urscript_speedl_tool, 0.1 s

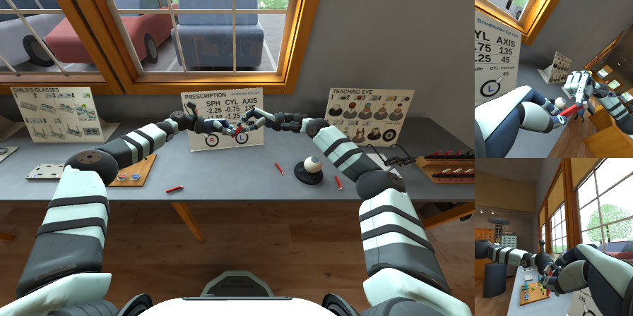R 16 339 437, -83 35 -43, -55 -53 64, 4, tips 13 28 105, 13 51 106, 5 36 62, -8 34 55. L -13 373 448, 79 8 -60, -57 -28 -78, 0, tips 14 -31 105, 14 -44 106, 5 -37 54, -8 -36 48. Base. Head 0 49. Camera 647, 0 75 66, 100 0 0

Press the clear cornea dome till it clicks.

speedl(in_tool([0.000, 0.000, 0.000, 0.00, 0.00, 0.00]), a=5) # right
rq_move(255) # right
set_thumb([0.010, 0.036, -0.016]) # right
set_index([0.010, -0.045, -0.007]) # right
set_middle([0.003, -0.001, -0.023]) # right
set_ring([0.000, -0.005, -0.026]) # right
speedl(in_tool([0.000, 0.000, 0.000, 0.00, 0.00, 0.00]), a=5) # left
rq_move(254) # left
set_thumb([0.000, 0.000, 0.000]) # left
set_index([0.000, 0.000, 0.000]) # left
set_middle([0.000, 0.000, 0.000]) # left
set_ring([0.000, 0.000, 0.000]) # left
set_base([0.000, 0.000, 0.00])
set_head([0.00, 0.00])
